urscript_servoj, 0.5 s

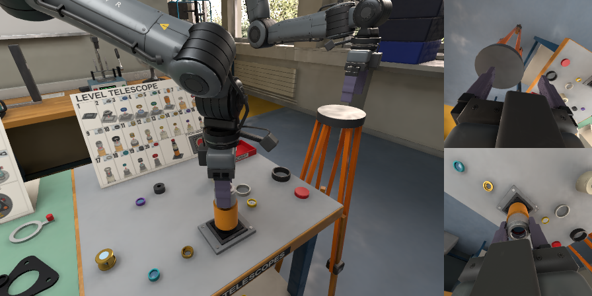R joints 30 44 -61 83 -64 -35 -109, 396 -293 957, 0 0 -100, -61 79 0, 45. L joints 10 -1 -8 92 0 -102 8, 487 184 1077, 0 0 -100, 0 -100 0, 94. Torso joints 724. Base. Camera 654 -563 1272, -61 63 -48, 74 68 -4
servoj([0.5284, 0.7728, -1.0618, 1.4435, -1.1149, -0.6122, -1.8959]) # right
rq_move(133) # right
servoj([0.1804, -0.0260, -0.1330, 1.6045, -0.0073, -1.7868, 0.1427]) # left
rq_move(0) # left
set_torso([0.724])
set_base([0.000, 0.000, 0.0000])

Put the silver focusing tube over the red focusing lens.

servoj([0.3828, 0.7064, -0.8100, 1.4216, -1.1780, -0.7349, -0.9740]) # right
rq_move(160) # right
servoj([0.1802, -0.0259, -0.1330, 1.6025, -0.0073, -1.7845, 0.1427]) # left
set_torso([0.725])
